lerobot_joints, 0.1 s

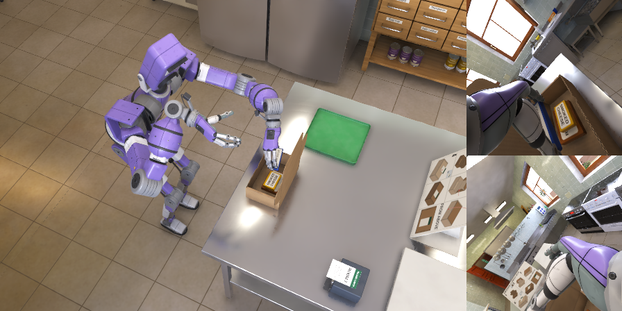R joints 121 50 -45 128 -132 97 -32, 514 -148 481, 77 62 -16, 61 -78 -14, 96, tips 15 -12 123, 21 106 124, 4 106 125, -13 107 122. L joints 94 22 -47 81 75 -74 -44, 616 11 142, 32 -5 -95, -11 99 -9, 96, tips 15 14 122, 21 -101 126, 4 -111 125, -12 -101 122. Torso joints 422. Base. Camera 976 -1034 1753, -27 50 -82, 90 43 -3
{"right_j1.pos": 121.3, "right_j2.pos": 49.7, "right_j3.pos": -44.7, "right_j4.pos": 128.3, "right_j5.pos": -132.2, "right_j6.pos": 97.0, "right_j7.pos": -32.2, "right_grip.pos": 100, "right_thumb_x.pos": 15.0, "right_thumb_y.pos": -12.0, "right_thumb_z.pos": 123.1, "right_index_x.pos": 21.1, "right_index_y.pos": 105.6, "right_index_z.pos": 124.2, "right_middle_x.pos": 4.0, "right_middle_y.pos": 106.3, "right_middle_z.pos": 125.3, "right_ring_x.pos": -12.5, "right_ring_y.pos": 106.7, "right_ring_z.pos": 121.6, "left_j1.pos": 94.1, "left_j2.pos": 21.6, "left_j3.pos": -47.1, "left_j4.pos": 80.5, "left_j5.pos": 74.9, "left_j6.pos": -74.3, "left_j7.pos": -44.1, "left_grip.pos": 100, "left_thumb_x.pos": 14.9, "left_thumb_y.pos": 14.0, "left_thumb_z.pos": 121.7, "left_index_x.pos": 21.1, "left_index_y.pos": -101.3, "left_index_z.pos": 125.7, "left_middle_x.pos": 3.8, "left_middle_y.pos": -110.6, "left_middle_z.pos": 125.0, "left_ring_x.pos": -12.4, "left_ring_y.pos": -101.4, "left_ring_z.pos": 122.4, "t1.pos": 422.2, "forward.pos": 0.0, "left.pos": 0.0, "turn_left.pos": 0.0}

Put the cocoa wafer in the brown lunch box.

{"right_j1.pos": 121.3, "right_j2.pos": 49.7, "right_j3.pos": -44.7, "right_j4.pos": 128.4, "right_j5.pos": -132.1, "right_j6.pos": 96.9, "right_j7.pos": -32.2, "right_grip.pos": 100, "right_thumb_x.pos": 14.9, "right_thumb_y.pos": -12.0, "right_thumb_z.pos": 123.1, "right_index_x.pos": 21.1, "right_index_y.pos": 105.6, "right_index_z.pos": 124.3, "right_middle_x.pos": 3.9, "right_middle_y.pos": 106.3, "right_middle_z.pos": 125.3, "right_ring_x.pos": -12.6, "right_ring_y.pos": 106.7, "right_ring_z.pos": 121.6, "left_j1.pos": 97.5, "left_j2.pos": 14.0, "left_j3.pos": -50.2, "left_j4.pos": 70.2, "left_j5.pos": 75.3, "left_j6.pos": -75.6, "left_j7.pos": -52.6, "left_grip.pos": 94, "left_thumb_x.pos": 12.9, "left_thumb_y.pos": 5.4, "left_thumb_z.pos": 123.8, "left_index_x.pos": 20.1, "left_index_y.pos": -102.3, "left_index_z.pos": 125.5, "left_middle_x.pos": 5.0, "left_middle_y.pos": -94.9, "left_middle_z.pos": 126.9, "left_ring_x.pos": -12.3, "left_ring_y.pos": -97.8, "left_ring_z.pos": 123.1, "t1.pos": 422.2, "forward.pos": 0.0, "left.pos": 0.0, "turn_left.pos": 0.0}
